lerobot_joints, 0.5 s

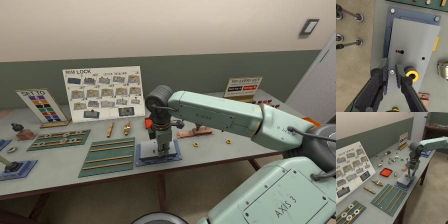R joints 79 108 -72 134 -65 90 139, 541 -40 56, 0 0 -100, 99 15 0, 14. Torso joints 548. Base. Camera 241 -14 490, 78 -13 -61, -16 -99 0
{"j1.pos": 79.4, "j2.pos": 107.9, "j3.pos": -72.0, "j4.pos": 134.2, "j5.pos": -64.8, "j6.pos": 89.8, "j7.pos": 138.9, "grip.pos": 12, "t1.pos": 547.9, "forward.pos": 0.0, "left.pos": 0.0, "turn_left.pos": 0.0}

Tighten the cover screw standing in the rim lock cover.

{"j1.pos": 77.9, "j2.pos": 99.3, "j3.pos": -68.5, "j4.pos": 135.1, "j5.pos": -68.2, "j6.pos": 97.7, "j7.pos": 75.1, "grip.pos": 11, "t1.pos": 547.5, "forward.pos": 0.0, "left.pos": -0.1, "turn_left.pos": 0.0}
